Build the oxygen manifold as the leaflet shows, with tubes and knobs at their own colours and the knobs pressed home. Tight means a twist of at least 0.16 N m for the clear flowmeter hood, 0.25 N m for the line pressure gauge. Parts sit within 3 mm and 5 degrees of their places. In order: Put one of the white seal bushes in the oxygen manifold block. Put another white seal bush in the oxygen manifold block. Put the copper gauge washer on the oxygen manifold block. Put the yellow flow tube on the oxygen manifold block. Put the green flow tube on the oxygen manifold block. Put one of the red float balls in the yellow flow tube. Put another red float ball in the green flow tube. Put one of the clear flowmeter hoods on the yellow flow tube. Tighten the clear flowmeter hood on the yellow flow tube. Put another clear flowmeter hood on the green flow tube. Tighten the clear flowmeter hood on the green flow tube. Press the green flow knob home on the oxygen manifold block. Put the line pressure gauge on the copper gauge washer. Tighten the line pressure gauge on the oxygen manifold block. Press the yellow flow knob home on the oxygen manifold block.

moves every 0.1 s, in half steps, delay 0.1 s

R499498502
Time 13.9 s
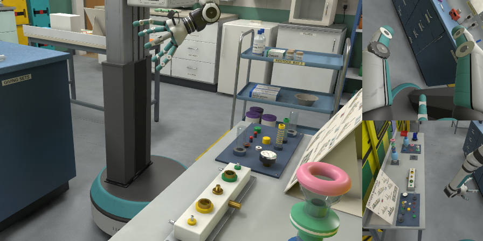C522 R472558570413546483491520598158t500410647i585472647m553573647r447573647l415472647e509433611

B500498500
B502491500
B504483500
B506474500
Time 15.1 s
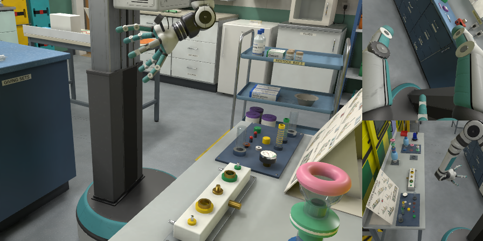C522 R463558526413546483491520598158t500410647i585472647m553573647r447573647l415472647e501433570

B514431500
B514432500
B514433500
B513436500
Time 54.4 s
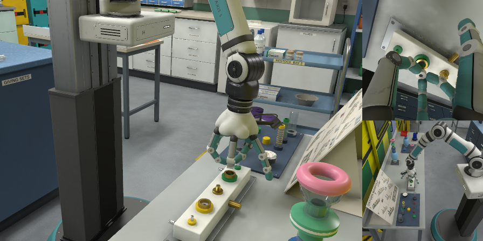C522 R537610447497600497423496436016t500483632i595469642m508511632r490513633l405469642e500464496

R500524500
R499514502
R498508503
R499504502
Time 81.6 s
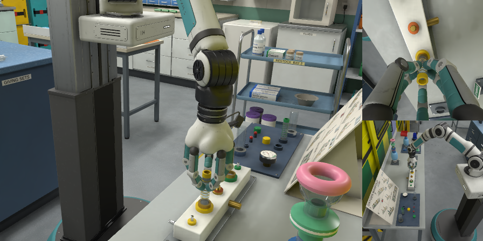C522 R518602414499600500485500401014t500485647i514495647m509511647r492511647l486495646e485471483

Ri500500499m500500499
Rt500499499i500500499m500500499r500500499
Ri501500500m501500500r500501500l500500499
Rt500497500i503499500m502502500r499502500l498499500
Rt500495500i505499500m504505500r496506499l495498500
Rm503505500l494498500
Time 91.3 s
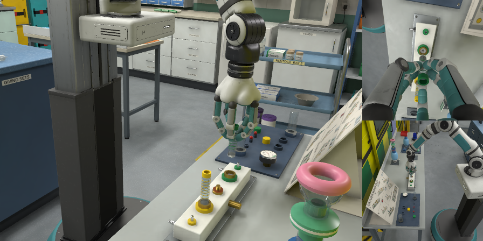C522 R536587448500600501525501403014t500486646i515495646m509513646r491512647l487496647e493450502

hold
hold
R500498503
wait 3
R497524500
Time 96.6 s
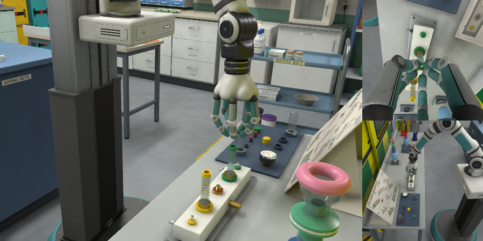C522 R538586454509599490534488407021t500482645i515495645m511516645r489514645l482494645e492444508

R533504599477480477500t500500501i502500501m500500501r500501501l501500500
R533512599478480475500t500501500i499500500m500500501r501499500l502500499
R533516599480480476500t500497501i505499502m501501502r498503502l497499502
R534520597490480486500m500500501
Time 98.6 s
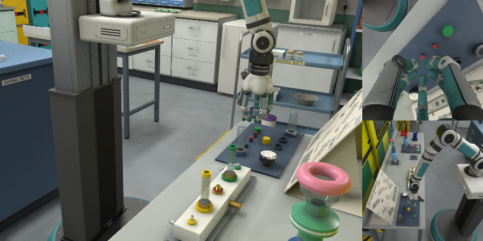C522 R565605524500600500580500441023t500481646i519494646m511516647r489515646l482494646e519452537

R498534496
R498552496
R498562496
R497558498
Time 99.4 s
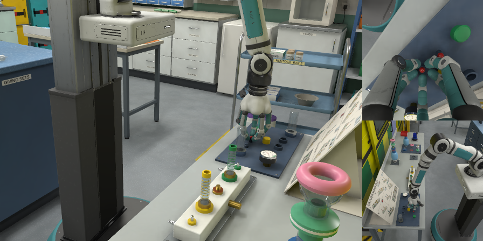C522 R565622523499600500580500441023t500481646i519494646m511516647r489515646l482494646e527465535

hold
Rt500503500i497501500m498497500r502497500l503501500
Rt500504500i496501500m497496500l504501500
Rt500504500i496501500m497496500r503496500l504502500
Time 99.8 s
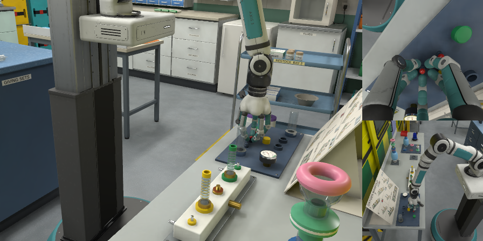C522 R565622524500600500580500441022t500481646i518494646m511515647r489515646l482494646e527466535

Rt500504500i495501500m497496500r503496500l505502500
Rt500504500i495501500m497496500r503496500l505502500
Rt500504501i495501500m497495500r503496500l505501500
Rt500504501i495502500m499499500r503496500l501500500
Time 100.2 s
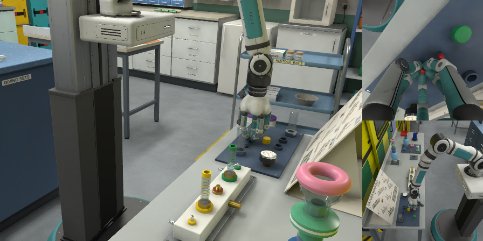C522 R565622524500600500580500441011t500486646i513496647m508511647r492511647l487496647e527465535

Rt500502499i497501498m497496497r502497498l504501498
Rt500505496i492503495m494492494r505493494l509503494
Rl510503494
Rm495493496r505494496l508503496
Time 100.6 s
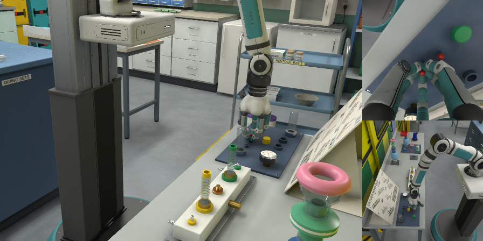C522 R565622524500600500580500441006t500489646i510497646m506508646r494509646l490497646e527465535

Rt500503499i496502498m497495498r503496498l505502498
Rt500502501i498501501m498498501r501499501l502501501
Rt500504500i496501500m500501500r500500501l499500500
Rt500505500i494502501
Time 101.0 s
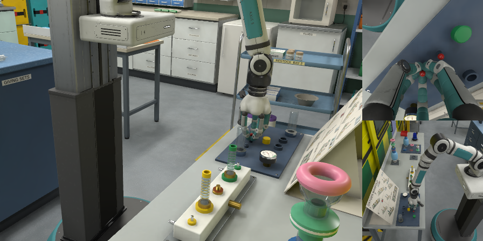C522 R565622524500600500580500441006t500489647i511496647m506508647r493509647l490496647e527465535

R497484498t500507499i492503501m500499499l501500499
R497462498t500503498i492502499m497495498r503496498l505501498
R494438488497500493500t500505496i492503493m494491496r506492495l510502496
R486422475495500482500t500505497r506492496l509502497
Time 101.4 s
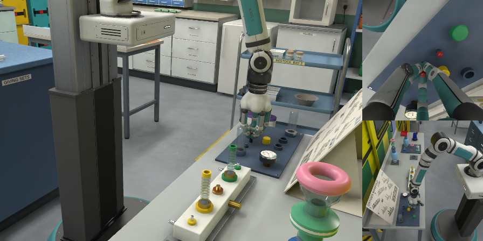C522 R565618523500600500580500441006t500491648i508497651m507510648r493510648l488497647e525462535

R474420453491500474500r505493496
R466430434485500470500l508502496
R470450442487500474500t500506497
R479472463493500483500i490503494m494492495r505493495l509502495
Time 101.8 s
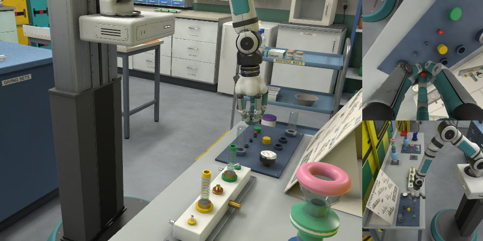C522 R560601512520598491578479442004t500491648i510497649m506508648r494508648l490497648e511445532

R488486472492500490500r506492495
R488488475493500493500t500507497i489503494m494491495l509503495
R487488476492500494500
R486488478493500493500t500507496m494491494
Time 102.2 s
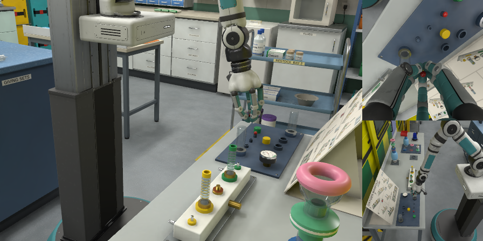C522 R558598507527595487577471443004t500491648i510497648m506508648r494508648l490497648e508443530

R486488478493502493500l510503495
R488488479493502493500i488503494m493491494r506491495
R485484470495500494500t500507496r506491494
R473476444492500497500i488504493l510503494
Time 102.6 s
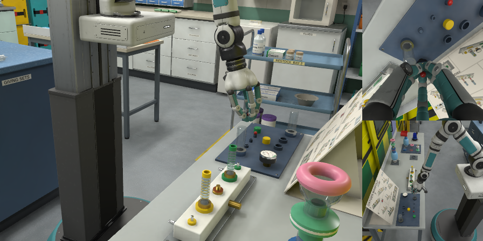C522 R556596502532593482574464444003t500491647i510497649m506508648r494508648l490497648e506441529

R463468418490502498500m493490494l511503494
R458466407490502500500r507491494
R456468406491502506500
R456472406493502507500m493490493
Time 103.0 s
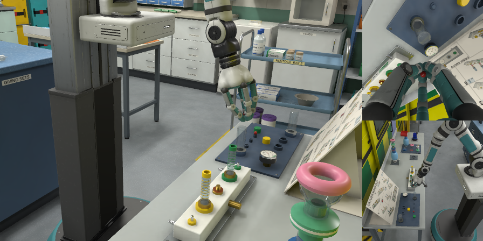C522 R549590487533591476574459446003t500491647i510497649m506508648r494508648l490497648e498438523

R457474404493502507500
R456476403494502505500
R458480410494502505500
R465486431495502504500
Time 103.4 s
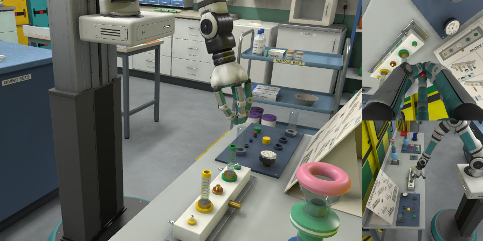C522 R540584464528591471575460447003t500491647i509497649m506508648r494508648l490497648e489436516

R473490452498502503500
R478492458498502503500
R478492458496502502500
R475490448497502505500
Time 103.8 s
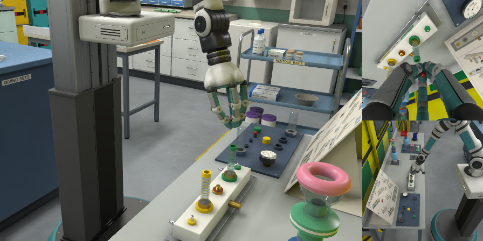C522 R535582454525592469575461447003t500491647i509497649m506508648r494508648l490497648e487437513

R466486430501502508500
R460486411508502513500
R458488402519500518500
R458490402527500524500
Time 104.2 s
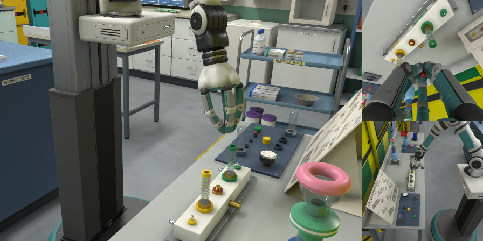C522 R529580439520593470577466446003t500491647i510497649m506508648r494508648l490497648e483439508

R461492406533500523500
R464496419531502519500
R472504439524500514500
R483506461518500510500
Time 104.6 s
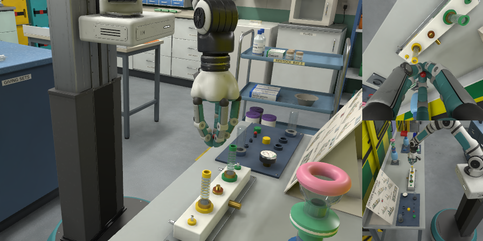C522 R520579420504600492580492441003t500491647i510497649m506508648r494508648l490497648e482451494

R491502484
hold
hold
hold
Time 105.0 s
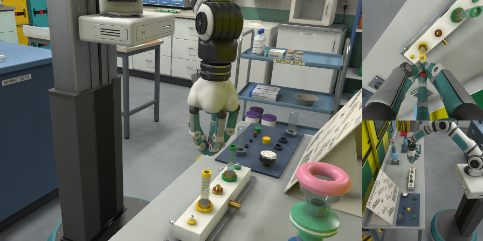C522 R518580414500600500580500441003t500491647i510497649m506508648r494508648l490497648e482458489

hold
R499530502
R498556503
R496556502
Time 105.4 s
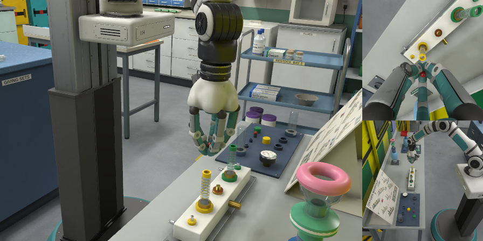C522 R518582414500600500580500441003t500491647i510497649m506508648r494508648l490497648e483459489

R497536500
R499518502
hold
hold
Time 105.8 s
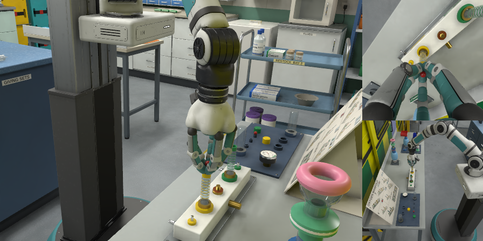C522 R518592414500600500580500441003t500491647i509497649m506508648r494508648l490497648e484464486

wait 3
R498498503
hold
R498498503
hold
hold
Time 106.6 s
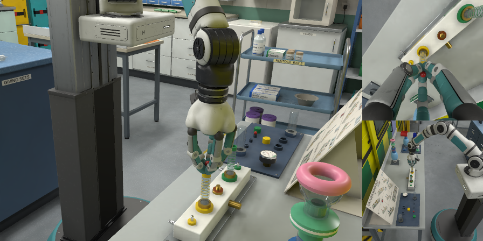C522 R518592414500600500580500441003t500491647i509497649m506508648r494508648l490497648e484464486

Rr506491494
Rt500504497i493502494m496494495r504495495l506502495
Rt500496499i501499497m501501498r499501498l499499498
Rt500492500i506498498m504505499r496505499l494498499
Rt500492500i506498499m504505499r496505500l494498500
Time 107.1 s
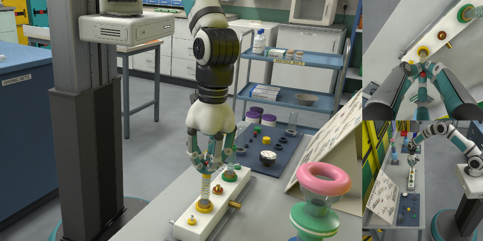C522 R518592414500600500580500441005t500490647i511497648m506509647r494509647l489497647e484464486

Rt500495500r497504500
hold
hold
hold
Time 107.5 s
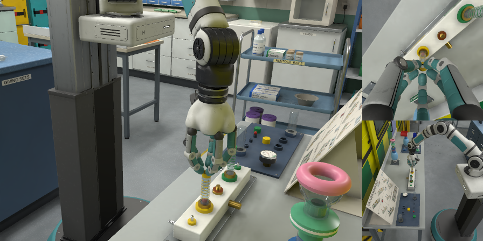C522 R518592414500600500580500441018t500483647i516495647m510513646r490513647l484495647e484464486

hold
hold
hold
hold
